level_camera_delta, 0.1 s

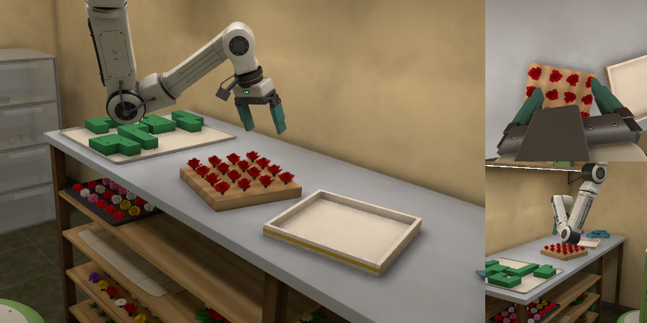R 70 328 1207, 33 93 14, 73 -16 -66, 94. Base. Camera 484, 1 33 94, 100 -4 0

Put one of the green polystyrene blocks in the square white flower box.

R491493520501501500500 B500500500
